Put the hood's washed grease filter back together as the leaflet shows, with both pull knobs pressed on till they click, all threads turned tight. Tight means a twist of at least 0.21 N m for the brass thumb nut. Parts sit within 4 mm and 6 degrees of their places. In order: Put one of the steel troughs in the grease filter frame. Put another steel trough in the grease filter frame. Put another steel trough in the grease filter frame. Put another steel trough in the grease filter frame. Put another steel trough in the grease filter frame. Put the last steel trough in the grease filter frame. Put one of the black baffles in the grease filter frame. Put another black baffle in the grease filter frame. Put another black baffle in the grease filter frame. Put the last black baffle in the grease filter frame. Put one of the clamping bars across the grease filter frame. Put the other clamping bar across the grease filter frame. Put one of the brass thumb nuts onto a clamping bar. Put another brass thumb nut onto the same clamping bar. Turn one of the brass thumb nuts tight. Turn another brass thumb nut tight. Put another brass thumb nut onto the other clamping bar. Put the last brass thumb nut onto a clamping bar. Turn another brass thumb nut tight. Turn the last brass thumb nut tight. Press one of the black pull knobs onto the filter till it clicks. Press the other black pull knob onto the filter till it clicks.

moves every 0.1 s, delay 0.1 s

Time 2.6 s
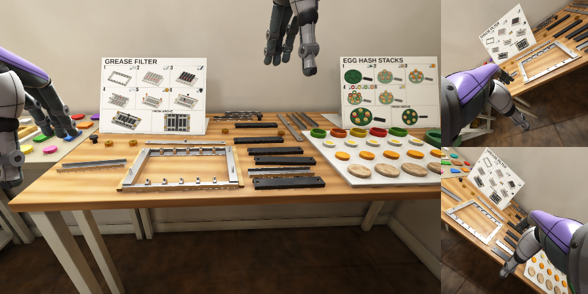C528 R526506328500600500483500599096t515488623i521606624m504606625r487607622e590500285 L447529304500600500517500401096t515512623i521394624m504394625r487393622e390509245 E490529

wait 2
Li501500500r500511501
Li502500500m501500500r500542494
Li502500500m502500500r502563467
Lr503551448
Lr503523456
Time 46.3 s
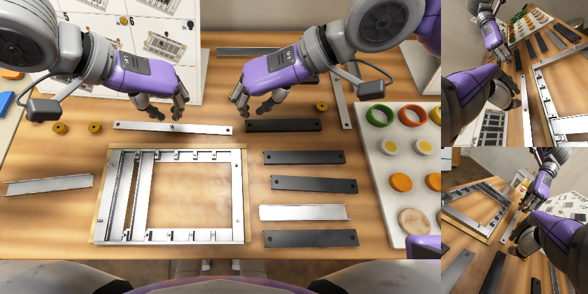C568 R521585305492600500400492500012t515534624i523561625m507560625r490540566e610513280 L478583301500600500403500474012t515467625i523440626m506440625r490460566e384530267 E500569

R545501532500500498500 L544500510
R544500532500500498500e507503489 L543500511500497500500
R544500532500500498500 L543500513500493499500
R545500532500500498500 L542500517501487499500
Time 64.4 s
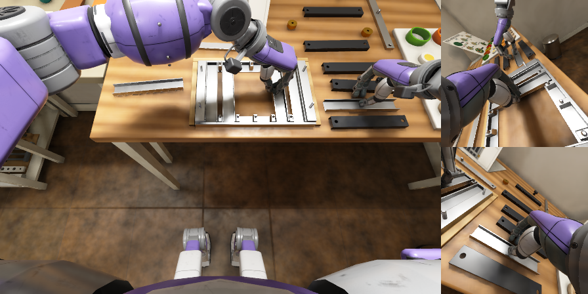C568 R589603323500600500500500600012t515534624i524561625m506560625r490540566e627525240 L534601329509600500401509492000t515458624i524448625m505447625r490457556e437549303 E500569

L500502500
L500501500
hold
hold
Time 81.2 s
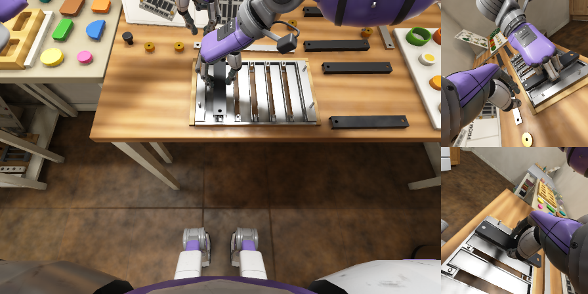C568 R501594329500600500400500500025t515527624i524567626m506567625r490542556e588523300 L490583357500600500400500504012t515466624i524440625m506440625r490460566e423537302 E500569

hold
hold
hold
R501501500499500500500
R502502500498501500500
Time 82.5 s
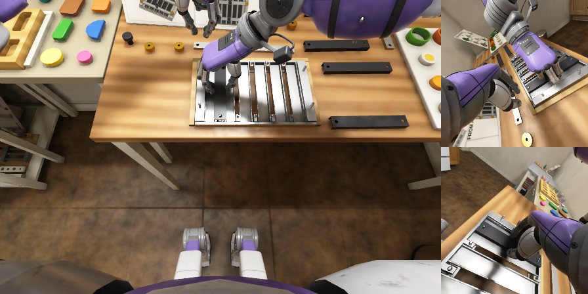C568 R501600329500600498400500501025t515527624i524566626m506567625r490543556e587527300 L490583357500600500400500504012t515466624i524440625m506440625r490460566e423537302 E500569

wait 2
Rt501511497i499493498m500495498
Rt501500500i500499500m500499500
Rt500499500i500501500m500501500
Rt500499500i500502500m500502500
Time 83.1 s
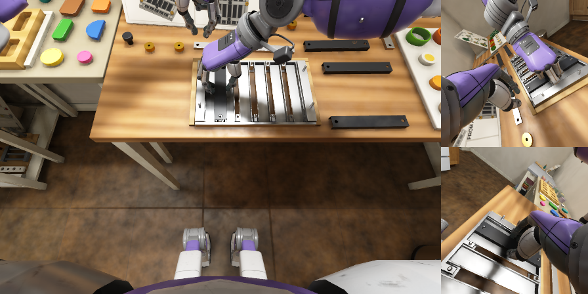C568 R501600329500600498400500501027t515525625i524567626m506567625r490543555e587527300 L490583357500600500400500504012t515466624i524440625m506440625r490460566e423537302 E500569

Rt500499500i500503500m500503500
Rt500498500i500503500m500503500
hold
Rt500498500i500502500m500501500r500499503
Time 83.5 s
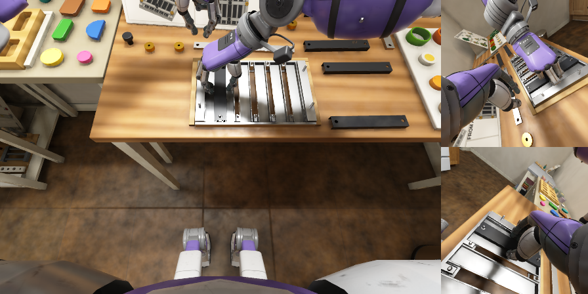C568 R501600329500600498400500501032t514524625i524570626m506571625r490543555e587527300 L490583357500600500400500504012t515466624i524440625m506440625r490460566e423536302 E500569

Ri500501500m500499500r500497506
Ri500500499m500499500r500498508
R500499500r500498506
R500496500t501500500r500500504
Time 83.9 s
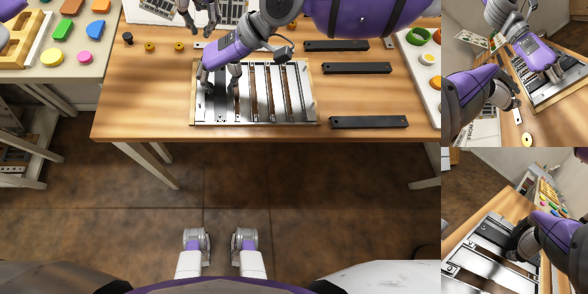C568 R502600329500600498400500501034t514522625i524571625m506571625r490540562e587527300 L490583357500600500400500504012t515466624i524440625m506440625r490460566e423537302 E500569

R500490500r500500503
R501484499
R505478498500503500500e508485496
R513474497500507500500e515480491
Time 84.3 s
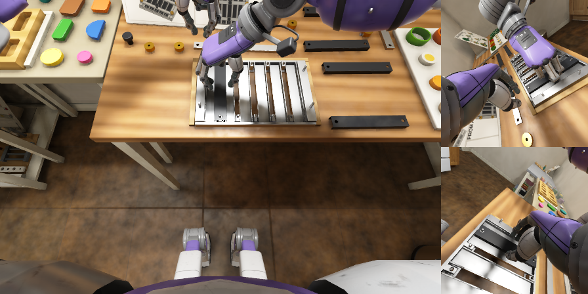C568 R502594329500600499400500502034t515522625i524571625m506571625r490540566e588525299 L490583357500600500400500504012t515466624i524440625m506440625r490460566e423536302 E500569

R525477495500512500500e525479483
R537484491500518500500e534481474
R546492488500522500500e539486466
R550497488500525500500e541492459
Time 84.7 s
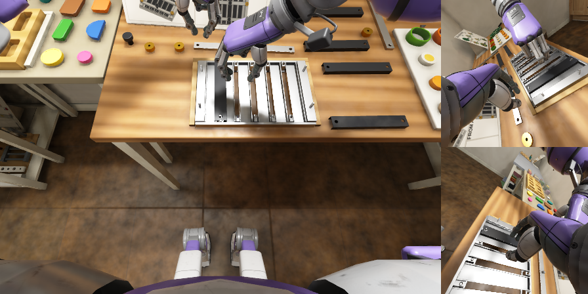C568 R515586326500600499403500524034t515522625i524571625m506571625r490540566e599516292 L490583357500600500400500504012t515466624i524440625m506440625r490460566e423537302 E500569

R552499487500526500500e541498453
R552500487499526500500e536504451
R553501487499526500500e533508447
R553500487500527500500
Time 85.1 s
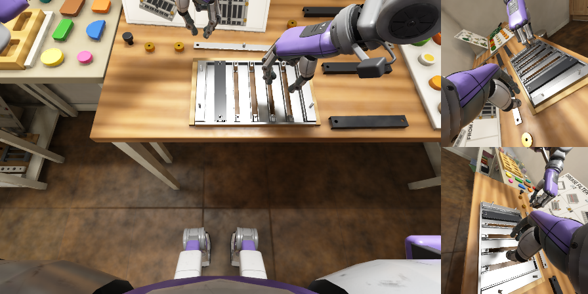C568 R538585320499600499419500559034t515522625i524571625m506571625r490540566e616515272 L490583357500600500400500504012t515466624i524440625m506440625r490460566e423537302 E500569

R552500487500527499500
R553499488500526499500
R553500488499526499500
R553501487499526499500
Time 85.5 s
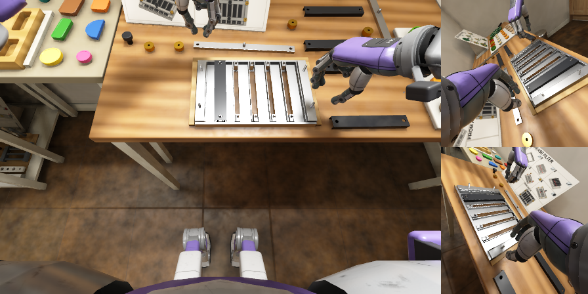C568 R561585314499600500449499586034t515522625i524571625m506571625r490540566e626521246 L490582357500600500400500504012t515466624i524440625m506440625r490460566e422536302 E500569

R553502487500526499500
R551504488500525499500
R544509490499522499500
R532516493499516499500
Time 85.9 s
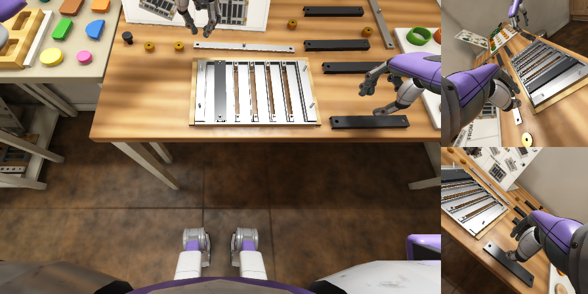C568 R583586309499600500485499599034t515522625i524571625m506571625r490540566e627527223 L490582357500600500400500504012t515466624i524440625m506440625r490460566e422536302 E500569

R520519495500510499500
R509516498500504499500
R503511499
hold
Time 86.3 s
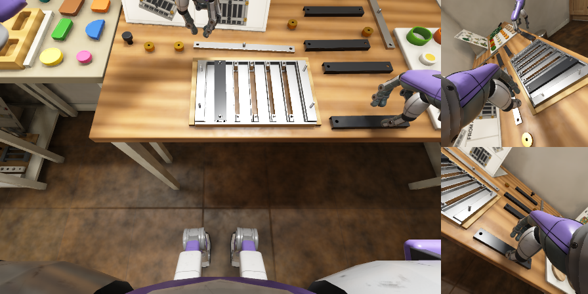C568 R590593307500600500498500600034t515522625i524571625m506571625r490540566e626528218 L490582357500600500400500504012t515466624i524440625m506440625r490460566e422536302 E500569

hold
hold
R500505500500501500500t500498500i500502501m500503500
R500511501
R500515501
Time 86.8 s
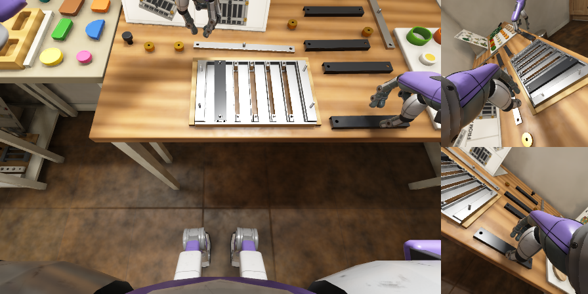C568 R590594307500600500499500600034t515522625i524572625m506571625r490540566e627528218 L490582357500600500400500504012t515466624i524440625m506440625r490460566e422536302 E500569

R500517500e501495510
R500514500e501495509
R500509500e501497505
R500505500e501498502
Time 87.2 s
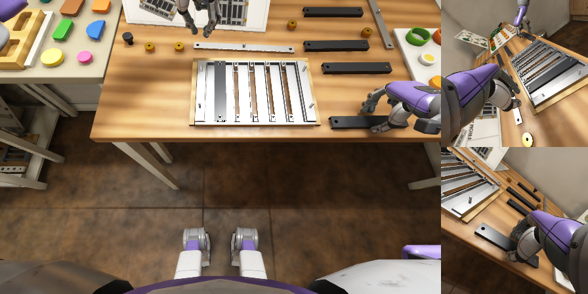C568 R590602307500600500499500600038t515521625i524573626m506573625r490540566e627527222 L490583357500600500400500504012t515466624i524440625m506440625r490460566e423536302 E500569

R500501500
hold
hold
Rt500504500i500495500m500497500
Rt500506500i500493500m500495500
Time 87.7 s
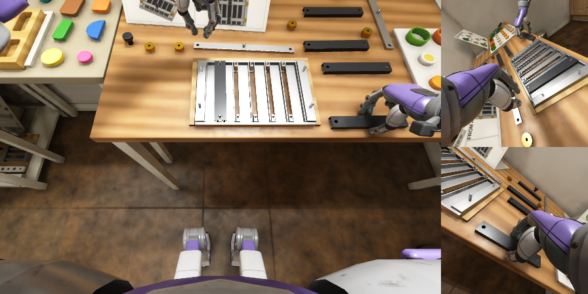C568 R590603307500600500499500600038t515521625i524573626m506573625r490540566e627527223 L490583357500600500400500504012t515466624i524440625m506440625r490460566e423537302 E500569

Rt500506500i500493500m500495500
Rt500506500i500493500m500495500
Rt500500499i500498499m500495500
Rm500495500
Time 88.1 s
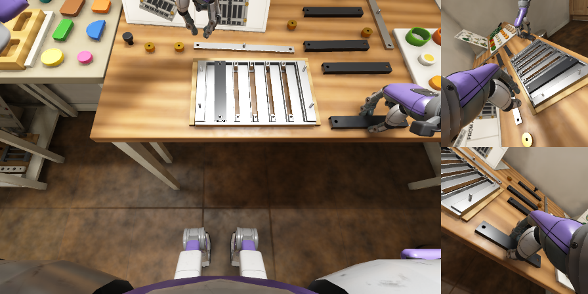C568 R590603307500600500499500600027t515525625i524567627m506568626r490540566e627527223 L490583357500600500400500504012t515466624i524440625m506440625r490460566e423537302 E500569

Rt501510498i499493498m500497499r500500499
Rt502520496i499490498m500495498r500500497
Rt502527493i498487497m499492496
R500497500t502525493r500500497
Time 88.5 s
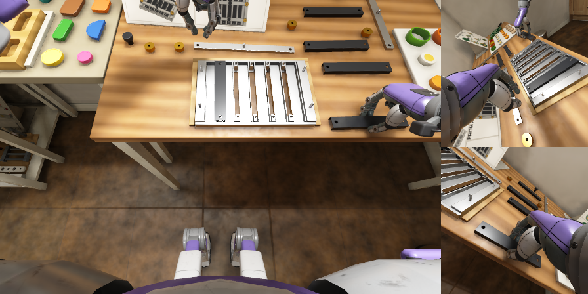C568 R590603307500600500499500600025t515526625i524566626m507566626r490540564e627527223 L490583357500600500400500504012t515466624i524440625m506440625r490460566e423537302 E500569

R500494500i498486496m499490496r500500497
R500490500m500490496
R499484500r500500497
R496476501500498500500
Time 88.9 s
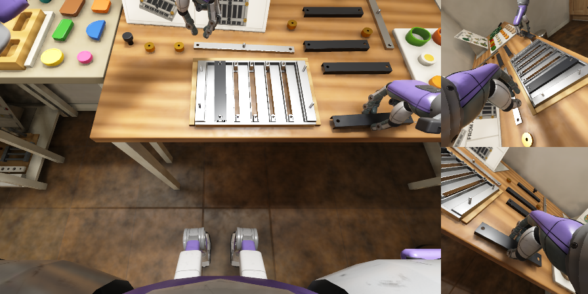C568 R590599307500600500499500600025t515526625i525565626m506566625r490540561e627527222 L490583357500600500400500504012t515466624i524440625m506440625r490460566e423537302 E500569

R491471503500494500500r500501497
R482474505500489500500
R472479508500485500500
R462486511500479500500r500501498
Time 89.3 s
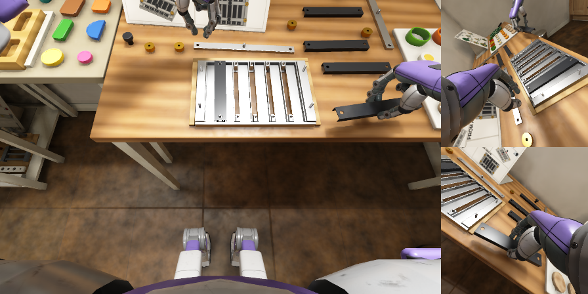C568 R584588309500600500487500599025t515526625i525565626m506566625r490541558e627526221 L490583357500600500400500504012t515466624i524440625m506440625r490460566e423537302 E500569

R455492513500474500500
R451496514500472500500
R449499514500471500500
R446500514500470501500e490491557
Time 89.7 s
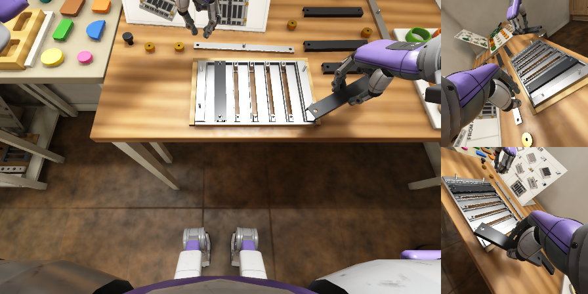C568 R564585315501600500450500587025t515526625i525565626m506566625r490542556e627523237 L490583357500600500400500504012t515466624i524440625m506440625r490460566e423537302 E500569

R447500514500470501500
R448499515500470500500
R447500515500471501500
R447500515500471501500
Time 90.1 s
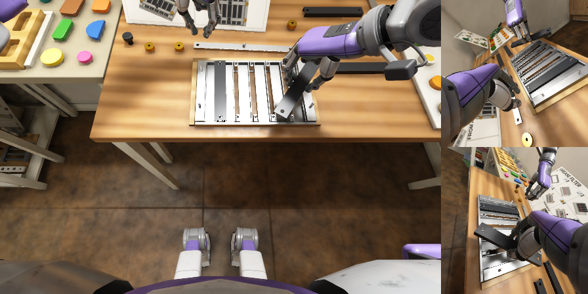C568 R541585321501600500417501555025t515526625i525565626m506566625r490542556e621519263 L490583357500600500400500504012t515466624i524440625m506440625r490460566e423537302 E500569

R450501514500471500500t504523493r500501500
R453505512501473500500e463504545
R459511511501477501500e465508536
R468517509500482501500
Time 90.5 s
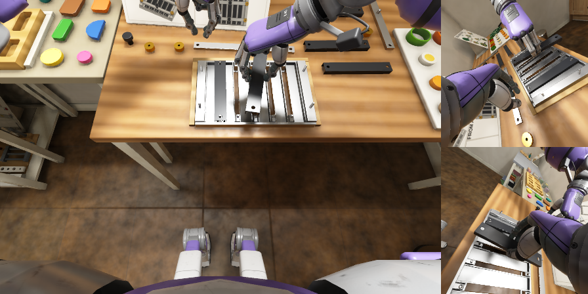C568 R519586327501600500401501516025t515526625i525565626m506566625r490543556e606519285 L490583357500600500400500504012t515466624i524440625m506440625r490460566e423536302 E500569

R480522505500488500500
R490519502501494500500
R497513501501498500500
R500507500
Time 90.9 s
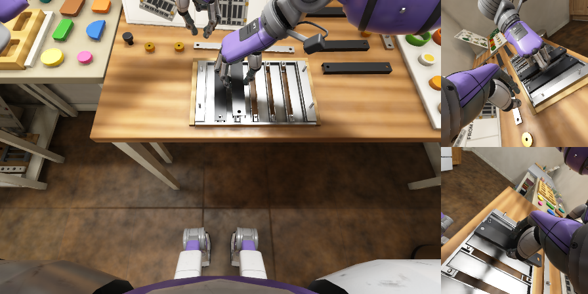C568 R512595329500600500400500500025t515526625i525565626m506566625r490543556e596526294 L490583357500600500400500504012t515466624i524440625m506440625r490460566e423537302 E500569

hold
hold
R500500500499501500500
R500501500498502500500
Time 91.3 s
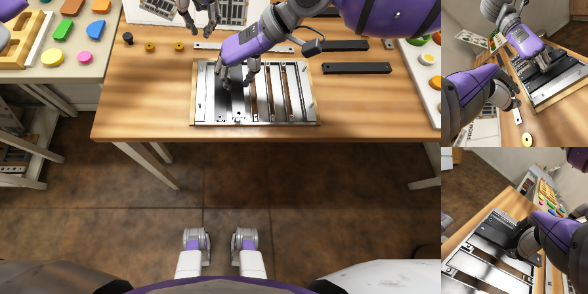C568 R511596329500600500400500500025t515526625i525565626m506566625r490543556e595527295 L490583357500600500400500504012t515466624i524440625m506440625r490460566e423537302 E500569

R501504501497502500500
R501507501
R500508500499501500500
R500507500
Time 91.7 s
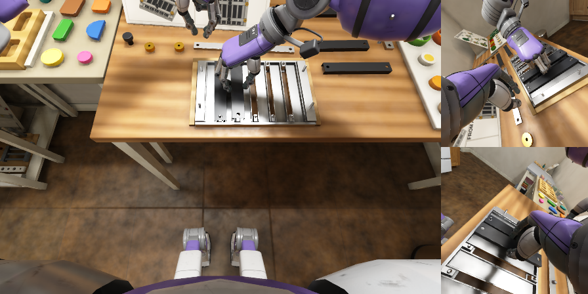C568 R512598329500600497400500503025t515526625i525565626m506566625r490543556e595528295 L490583357500600500400500504012t515466624i524440625m506440625r490460566e423537302 E500569

R500505500
hold
R500501500
hold
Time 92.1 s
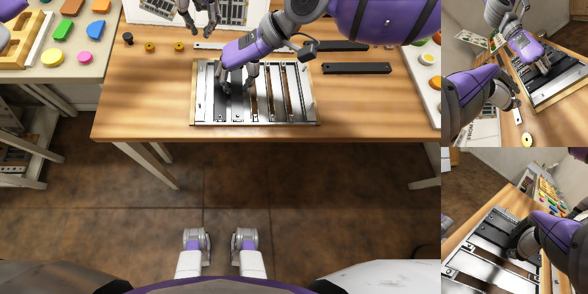C568 R512600329500600496400500503025t516526625i525565626m506566625r490543556e594529295 L490583357500600500400500504012t515466624i524440625m506440625r490460566e423537302 E500569

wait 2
Rt501512497i499493498m500495498
R501500500t499500500i500499500m500499500
Rt500499500i500501500m500501500
Rt500499500i500502500m500502500
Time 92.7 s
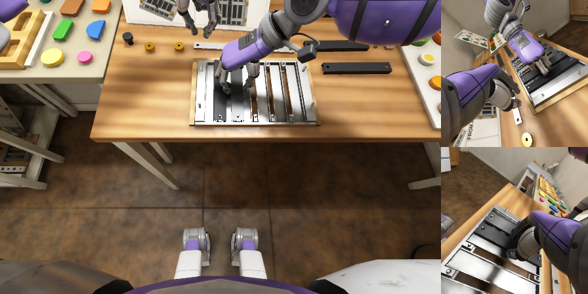C568 R512600329500600496400500503026t515525625i525566626m507566625r490543556e595529295 L490583357500600500400500504012t515466624i524440625m506440625r490460566e423537302 E500569

Rt501499500i500502500m500503500
Rt500498500i500503500m500503500
Rt500497500i499505500m500505500r500499504
Rt500499499i499503499m500505500r500499505
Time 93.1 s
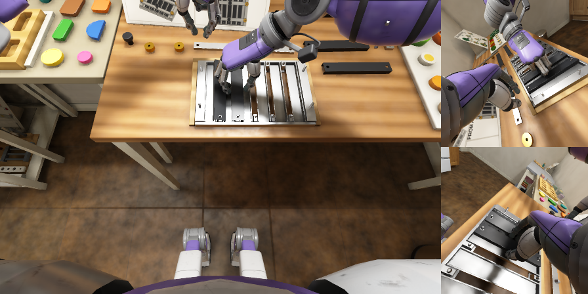C568 R512600329500600496400500503031t515523625i525568626m507569625r490543556e595529295 L490583357500600500400500504012t515466624i524440625m506440625r490460566e423537302 E500569

Rr500499505
Rm500504500r500499505
Rt500501500r500499505
R500500500m499504501r500499504
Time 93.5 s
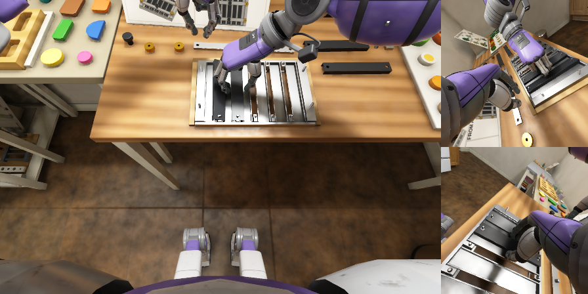C568 R512600329500600496400501503034t515522624i524571625m507571624r490541562e595529295 L490583357500600500400500504012t515466624i524440625m506440625r490460566e423537302 E500569

R501499500m499505501
hold
R500498500m500504501
R500497500
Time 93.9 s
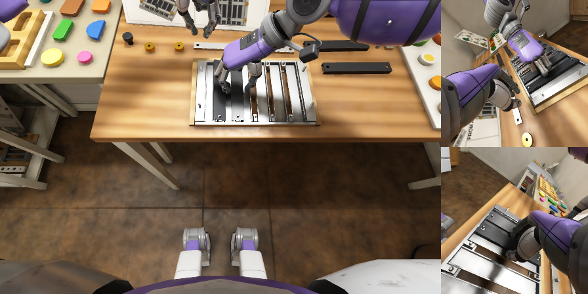C568 R512600329500600496400501503034t515523624i524571625m506572625r490540566e595529295 L490583357500600500400500504012t515466624i524440625m506440625r490460566e423537302 E500569

R500496500m501504502
R500495500
R500490500m500501501e501492500
R500483501m500497499e502489500
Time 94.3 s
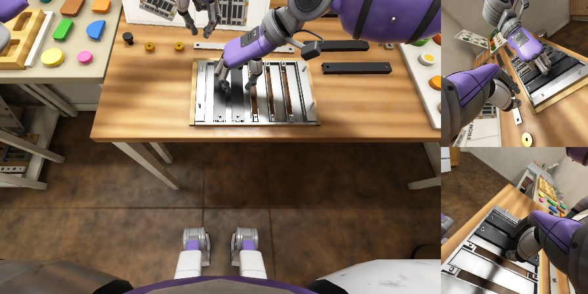C568 R513598329500600496400500503036t515523624i524571625m506576626r490540566e595528294 L490583357500600500400500504012t515466624i524440625m506440625r490460566e423537302 E500569

R505478503500503500500m500495499e505488497
R514477507500508500500e512487491
R525480514500515500500e519487485
R536487520500522500500e522489481
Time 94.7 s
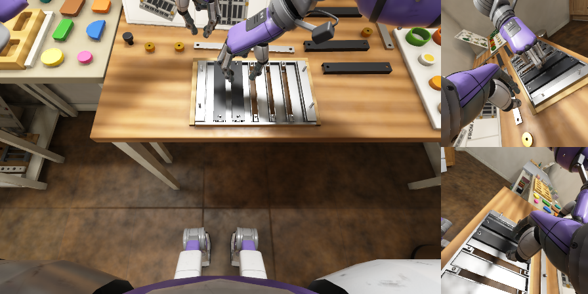C568 R515589331500600497400500509034t515523624i524571625m506572626r490540566e598523292 L490583357500600500400500504012t515466624i524440625m506440625r490460566e423537302 E500569

R543493523500526500500e523491478
R545497525501528500500e521493478
R548501526501529500500e518495480
R548500527501529499500
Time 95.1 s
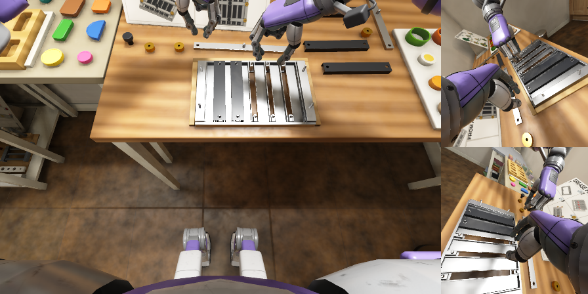C568 R533586341499600497411500545033t515523624i524571625m506571625r490540566e608519284 L490583357500600500400500504012t515466624i524440625m506440625r490460566e423537302 E500569

R547500527501529499500
R548499527501530499500
R548500526500529499500
R548500527500529499500e503495495
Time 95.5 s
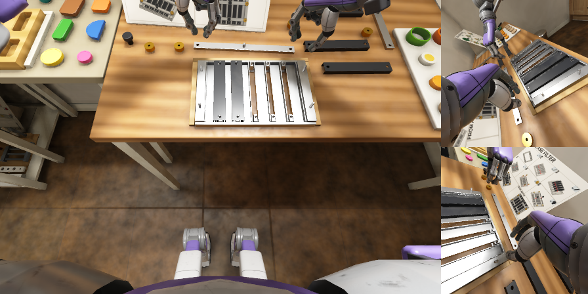C568 R554585352498600499439500580033t515523624i524571625m506571625r490540566e613518277 L490583357500600500400500504012t515466624i524440625m506440625r490460566e423537302 E500569

R547502527501529499500
R545503526501528498500
R540509522500524498500
R530516517500518499500
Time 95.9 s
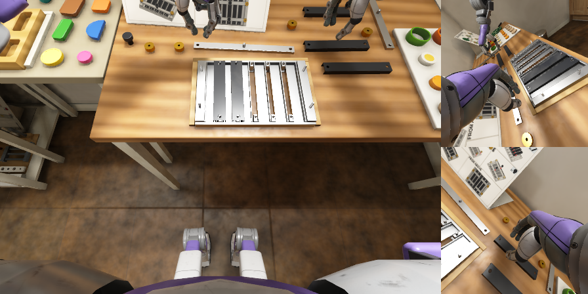C568 R575586364499600500479500598033t515523624i524571625m506571625r490540566e614517276 L490583357500600500400500504012t515466624i524440625m506440625r490460566e423537302 E500569

R518520511500512499500
R508517505501506499500
R502510501
R500505500
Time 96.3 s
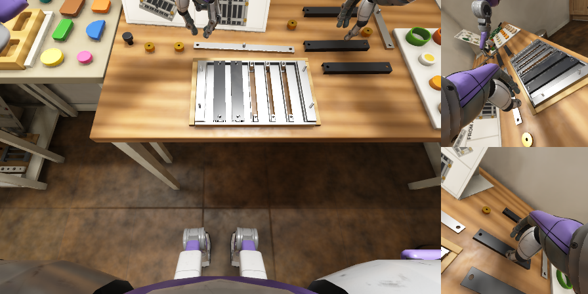C568 R584593369500600500498500600033t515523624i524571625m506571625r490540566e612520279 L490583357500600500400500504012t515466624i524440625m506440625r490460566e423537302 E500569

hold
hold
hold
R499505500t500497500i500502500m500502500
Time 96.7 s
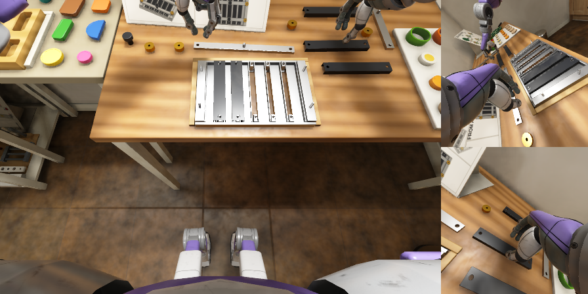C568 R584594369500600500498500600033t515523624i524571625m506571625r490540566e612521279 L490583357500600500400500504012t515466624i524440625m506440625r490460566e423537302 E500569

R499510500
R499515500e496504506
R500518500e495503507
R500514500e497504504
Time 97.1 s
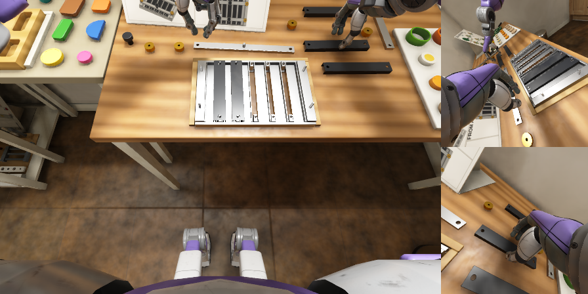C568 R584599369500600500498500600038t515520624i524573625m506573625r490540566e611522280 L490583357500600500400500504012t515466624i524440625m506440625r490460566e423537302 E500569

R500509500e498505503
Re499503502
R500501500
hold
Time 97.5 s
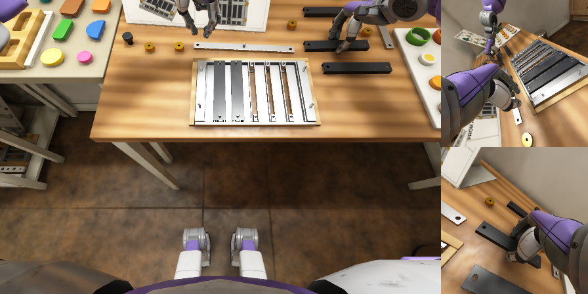C568 R584603369500600500498500600038t515520624i524573625m506573625r490540566e610523281 L490583357500600500400500504012t515466624i524440625m506440625r490460566e423536302 E500569

hold
Rt500503500i500498500m500497500
Rt500505500i500495500m500495500
Rt500505500m500495500
Rt500505500i500495500m500494500
Rt500504500i500495500m500494500
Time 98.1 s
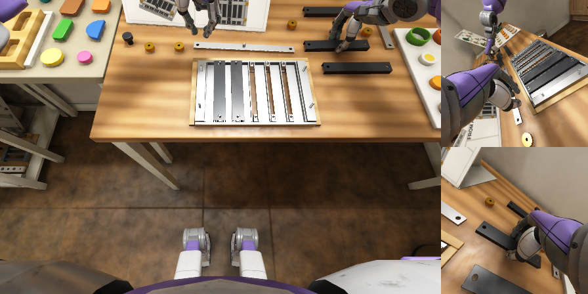C568 R584603369500600500498500600030t515524624i524569625m506569625r490540566e610523281 L490583357500600500400500504012t515466624i524440625m506440625r490460566e423537302 E500569

Rt500499500i500495500m500499500
Rt500505499i499499500m500497499
Rt501514496i499496498m499494497r500500498
Rt502523493i499493497m499491496r500500497
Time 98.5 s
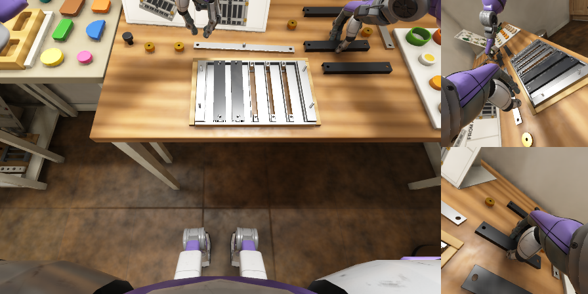C568 R584603369500600500498500600027t515524625i524566626m507566626r490540566e610523281 L490583357500600500400500504012t515466624i524440625m506440625r490460566e423537302 E500569

Rt502522493i499491497m499490495
Rt501521494i499490498m500489496r500500497
R500497500r500500497
R500494500i499490497
